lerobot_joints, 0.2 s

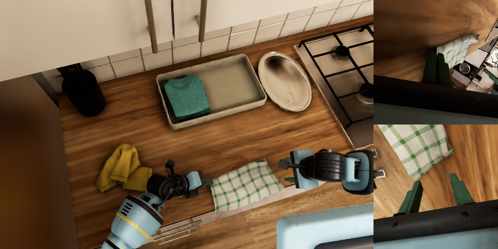R joints 132 17 -82 98 90 -88 -15, 508 8 1020, 24 16 -96, 96 10 26, 49. L joints 119 76 -93 111 -53 51 -144, 492 261 932, 20 -74 -64, 18 -62 77, 2. Torso joints 362. Base. Camera 248 348 1944, 42 -1 -91, -2 -100 1
{"right_j1.pos": 131.6, "right_j2.pos": 17.2, "right_j3.pos": -81.9, "right_j4.pos": 98.5, "right_j5.pos": 89.8, "right_j6.pos": -88.4, "right_j7.pos": -14.5, "right_grip.pos": 45, "left_j1.pos": 118.6, "left_j2.pos": 75.9, "left_j3.pos": -92.7, "left_j4.pos": 111.0, "left_j5.pos": -52.8, "left_j6.pos": 50.6, "left_j7.pos": -144.4, "left_grip.pos": 2, "t1.pos": 361.9, "forward.pos": 0.0, "left.pos": 0.0, "turn_left.pos": 0.0}

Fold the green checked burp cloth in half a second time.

{"right_j1.pos": 132.0, "right_j2.pos": 20.2, "right_j3.pos": -83.1, "right_j4.pos": 109.3, "right_j5.pos": 82.8, "right_j6.pos": -86.0, "right_j7.pos": -9.2, "right_grip.pos": 45, "left_j1.pos": 118.6, "left_j2.pos": 75.8, "left_j3.pos": -92.7, "left_j4.pos": 111.0, "left_j5.pos": -52.9, "left_j6.pos": 50.6, "left_j7.pos": -144.3, "left_grip.pos": 0, "t1.pos": 361.9, "forward.pos": 0.1, "left.pos": 0.0, "turn_left.pos": 0.0}
